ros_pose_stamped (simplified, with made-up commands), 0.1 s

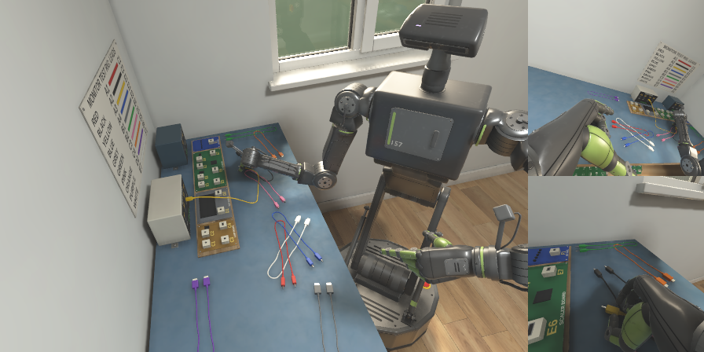R 143 -655 11, 6 -51 -86, -99 -14 1, 10, tips 18 30 106, 17 65 108, 7 44 74, -10 41 65, -21 39 59. L 448 81 288, -49 -71 -50, -82 57 0, 72, tips 15 12 123, 15 -106 124, 6 -43 75, -10 -40 66, -22 -39 60. Base. Camera 976 112 898, -60 -47 -65, -56 83 -9
right_pose: {position: {x: 0.1429, y: -0.6549, z: 0.0107}, orientation: {x: 0.728, y: -0.631, z: 0.198, w: 0.181}}
right_gripper: {position: 0.0095}
right_thumb: {thumb_x: 0.0179, thumb_y: 0.0297, thumb_z: 0.1065}
right_index: {index_x: 0.0175, index_y: 0.0646, index_z: 0.1081}
right_middle: {middle_x: 0.0066, middle_y: 0.0438, middle_z: 0.0736}
right_ring: {ring_x: -0.0098, ring_y: 0.0406, ring_z: 0.0654}
right_little: {little_x: -0.0212, little_y: 0.0392, little_z: 0.0595}
left_pose: {position: {x: 0.4484, y: 0.0815, z: 0.2881}, orientation: {x: 0.403, y: -0.767, z: 0.234, w: 0.441}}
left_gripper: {position: 0.0718}
left_thumb: {thumb_x: 0.0151, thumb_y: 0.0123, thumb_z: 0.1230}
left_index: {index_x: 0.0153, index_y: -0.1055, index_z: 0.1238}
left_middle: {middle_x: 0.0061, middle_y: -0.0435, middle_z: 0.0747}
left_ring: {ring_x: -0.0099, ring_y: -0.0403, ring_z: 0.0663}
left_little: {little_x: -0.0217, little_y: -0.0392, little_z: 0.0601}
base: {forward: 0.0000, left: 0.0000, turn_left: 0.000}

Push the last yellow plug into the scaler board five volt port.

right_pose: {position: {x: 0.1442, y: -0.6599, z: -0.0004}, orientation: {x: 0.728, y: -0.631, z: 0.200, w: 0.182}}
right_gripper: {position: 0.0101}
right_thumb: {thumb_x: 0.0179, thumb_y: 0.0296, thumb_z: 0.1065}
right_index: {index_x: 0.0179, index_y: 0.0651, index_z: 0.1080}
right_middle: {middle_x: 0.0065, middle_y: 0.0439, middle_z: 0.0738}
right_ring: {ring_x: -0.0099, ring_y: 0.0407, ring_z: 0.0650}
right_little: {little_x: -0.0216, little_y: 0.0387, little_z: 0.0591}
left_pose: {position: {x: 0.4483, y: 0.0817, z: 0.2881}, orientation: {x: 0.403, y: -0.767, z: 0.234, w: 0.441}}
left_gripper: {position: 0.0719}
left_thumb: {thumb_x: 0.0151, thumb_y: 0.0120, thumb_z: 0.1231}
left_index: {index_x: 0.0154, index_y: -0.1057, index_z: 0.1241}
left_middle: {middle_x: 0.0060, middle_y: -0.0434, middle_z: 0.0750}
left_ring: {ring_x: -0.0098, ring_y: -0.0405, ring_z: 0.0665}
left_little: {little_x: -0.0214, little_y: -0.0396, little_z: 0.0604}
